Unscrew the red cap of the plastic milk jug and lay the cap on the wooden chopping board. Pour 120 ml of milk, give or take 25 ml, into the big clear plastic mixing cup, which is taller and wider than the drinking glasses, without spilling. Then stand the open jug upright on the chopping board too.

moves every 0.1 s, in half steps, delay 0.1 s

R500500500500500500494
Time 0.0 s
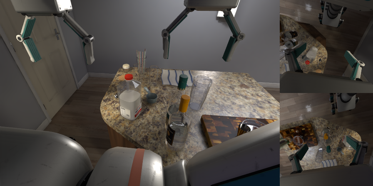C536 R539537338500600500401500512144e571506268 L450539339500600500401500512144e369496335

R502516484507498500500 L502510511495494496500
R505542459516492502485 L506528526486486492500
R509568430528488503500 L509546546478478486500
R513588411534484505493 L512560558471472482500
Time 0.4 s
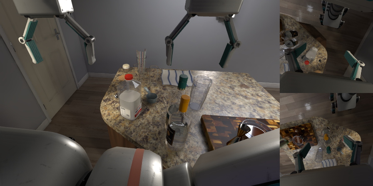C536 R540540335500600505401499510129e574509266 L450541341502600496400503508144e368497337

R511598402538482505500 L513566564468470479500
R508600400540482506500 L512568565466468478500
R499598413540480506492 L512570568466466478500
R485590435537480510500 L514570569465466477500
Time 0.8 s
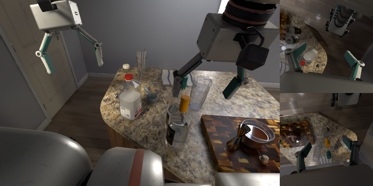C536 R542555319495597526400495500118e589536252 L452551350515597481401513490144e363509348

R466576473532476513494 L516570571466466478500
R443556513526474519500 L513568571466468478500
R432538540519476521495e499582539 L510560561470472481500
R440522543513480519500e498558548 L508546547476478485500
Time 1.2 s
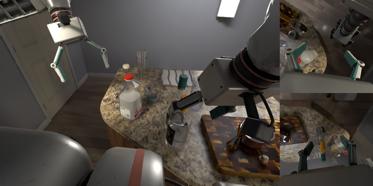C536 R538566315486590541401490488107e594568254 L454561360529591469406520472144e358524358

R453512538508486516500e496550564 L507532532484484488500
R463506530506488512500e494544570 L505524524489488492500
R467504528506490509500e491538570 L503520520492490494500
R469502529506490509500e489536566 L502518518492490494500
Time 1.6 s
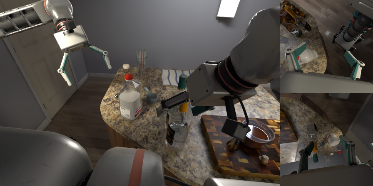C536 R529569321473585545404482478102e593576262 L456567367539584462412523459144e354534362

R470502528506490509500e487536562 L502516518492492494500
R471502526506492509500e486534557 L504516518492492494500
R467504533506490509494e483540564 L505520521489490495500
R446506557508484513500e469550594 L509534536483482490500
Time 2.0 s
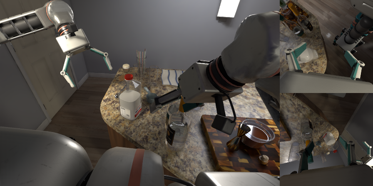C536 R525569325468583545406479473102e592581272 L456570369543581460414523455144e353538363

R425510584508480516490e453556624 L510550551475476484500
R416508610502480511500e441534647 L512564565470470481500
R418506623493484500487e441498650 L512568573466468478500
R427502628485488487500e439450646 L513568571466466478500
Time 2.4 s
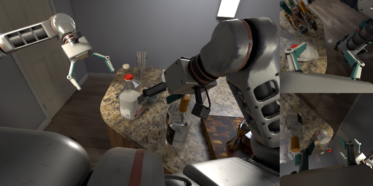C536 R514571339457579544411472463090e586589289 L458577377554572456423523441144e351548366

R437500628478494476496 L512566568466466478500
R443498634475496470500 L514568569466466478500
R448498637472498467497 L512572573466466478500
R450498641470500463500 L513578574466466478500
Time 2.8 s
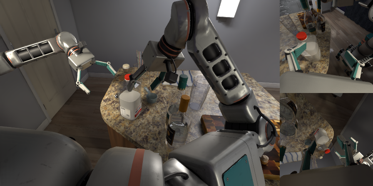C536 R503570359465589531410478462082e577578311 L460588388570556455437518425144e348563367

R449496643470500463496 L512586573466466478500
R449496643470500463500e388354590 L513600571466466478500
R451496642470500463500e372352578 L511612570468466479500
R456496633473500466500e359356566 L510616564470470481500
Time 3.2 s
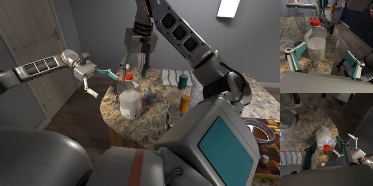C536 R495570381483598513408489463078e562558328 L462601399583539460453509412144e348578366

R462494621478500469500e354378552 L509610556476474482500
R476494584486502478500 L507582537482480487500
R489494549495502489497 L505548521
R498496520501502496497
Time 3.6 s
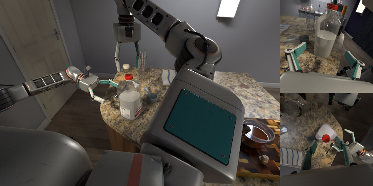C536 R488570398499600499407499464078e540537337 L463617408591527467465501406144e352592363

R503498507503500500497
hold
hold
R500500500
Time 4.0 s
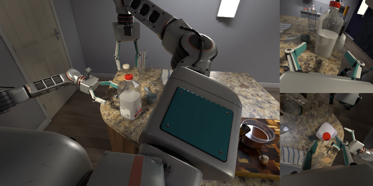C536 R488569400500600500407500464075e537535338 L463619408591526468467500405144e352595363

hold
L500500500
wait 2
R500516500 L526510492
R500530500500500500494 L554520483500502500500
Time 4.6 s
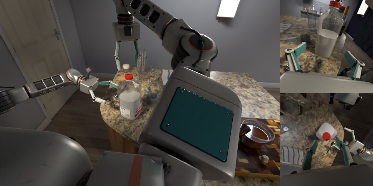C536 R488569400500600500407500464075e537535338 L463619408591526468467500405144e352595363

R500544500 L587530472
R502550501500500500490 L603534466
R499548502 L605528465
R497544500500500500497 L592520468
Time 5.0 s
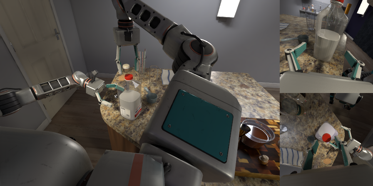C536 R489575400500600500407500464065e539539339 L474622405591526467466500406144e360597362

R498536499 L570510474
R500530500 L547506482
L527502490
R500510500
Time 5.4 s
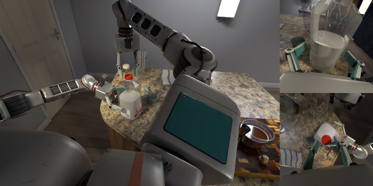C536 R488581400500600500407500464062e540544340 L486625401591526467466500406144e369598361

hold
hold
hold
L500500500500500500460
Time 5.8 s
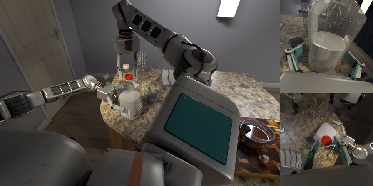C536 R488582400500600500407500464062e541545340 L488625400591526468466500406144e370598361

L500500500500500500460
L500500500500500500460
L500500500500500500460
L500500500500500500460
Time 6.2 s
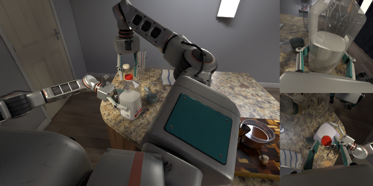C536 R488582400500600500407500464062e541545340 L488625400591526468466500406111e370598361

L500500500500500500490
L502500501500500500490
L502500501500500500490
L502500501500500500490
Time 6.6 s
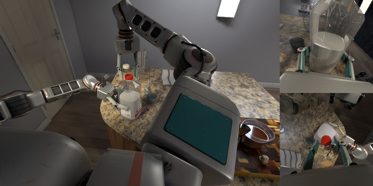C536 R488582400500600500407500464062e541545340 L488625400591526467466500406104e370598361

hold
hold
hold
hold
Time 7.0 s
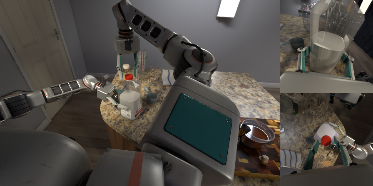C536 R488582400500600500407500464062e541545340 L488625400591526467466500406104e370598361

hold
R503500500
hold
R503500500500500500460
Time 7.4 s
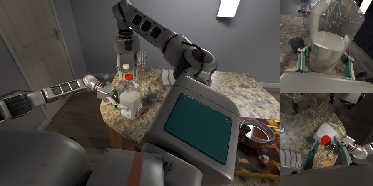C536 R488582400500600500407500464062e541545340 L488625400591526467466500406104e370598361

R500500500500500500460
R500500500500500500460
R500500500500500500460
R500500500500496500490
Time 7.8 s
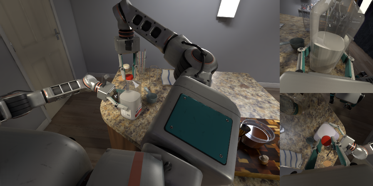C536 R489582400500600500407500464039e541545340 L488625400591526467466500406104e371598361

R500500500500478500490
R500500500500450500490
R498500499500414500500
R498500499500380500500
